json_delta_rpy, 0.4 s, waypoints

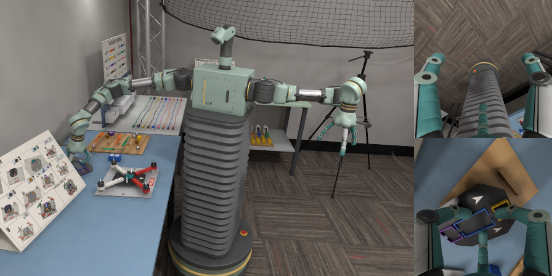R 439 -619 25, 0 -22 -98, -97 -25 5, 45, tips 0 -30 133, 27 16 133, -27 16 133. L 205 578 304, 0 0 -100, 99 15 0, 142, tips 0 82 147, 71 -41 147, -71 -41 147. Base. Camera 1484 421 810, -87 -29 -41, -34 94 6

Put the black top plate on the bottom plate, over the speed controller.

{"right": {"position": {"x": -0.1, "y": -0.4, "z": 0.0}, "rotation": {"roll": 0.0, "pitch": -0.1, "yaw": 0.0}, "grip": 0.20, "thumb": {"thumb_x": 0.0, "thumb_y": 1.8, "thumb_z": -0.3}, "index": {"index_x": -3.3, "index_y": -2.2, "index_z": -1.1}, "middle": {"middle_x": 6.1, "middle_y": -3.9, "middle_z": -2.2}}, "left": {"position": {"x": -0.3, "y": 0.3, "z": -0.1}}, "base": {"forward": 0.0, "left": -0.1, "turn_left": 0.0}}
